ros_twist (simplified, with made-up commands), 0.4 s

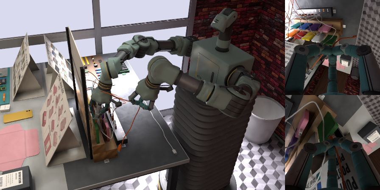R 700 -30 256, 30 -2 -95, 95 -2 30, 0, tips 0 -4 146, 7 3 147, -9 4 147. L 567 126 387, 10 -43 -90, -25 86 -44, 0, tips 0 7 134, 7 -4 134, -7 -4 134. Base. Camera 1034 944 1116, -41 -70 -59, -87 49 3

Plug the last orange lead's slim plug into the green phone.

right_twist: {linear: {x: 0.000, y: 0.000, z: 0.000}, angular: {x: 0.00, y: 0.00, z: 0.00}}
right_gripper: {position: 0.000}
right_thumb: {thumb_x: 0.000, thumb_y: 0.000, thumb_z: 0.000}
right_index: {index_x: 0.000, index_y: 0.000, index_z: 0.000}
right_middle: {middle_x: 0.000, middle_y: 0.000, middle_z: 0.000}
left_twist: {linear: {x: 0.000, y: 0.000, z: 0.000}, angular: {x: 0.00, y: 0.00, z: 0.00}}
left_gripper: {position: 0.000}
left_thumb: {thumb_x: 0.000, thumb_y: 0.000, thumb_z: 0.000}
left_index: {index_x: 0.000, index_y: 0.000, index_z: 0.000}
left_middle: {middle_x: 0.000, middle_y: 0.000, middle_z: 0.000}
cmd_vel: {linear: {x: 0.000, y: 0.000}, angular: {z: 0.000}}
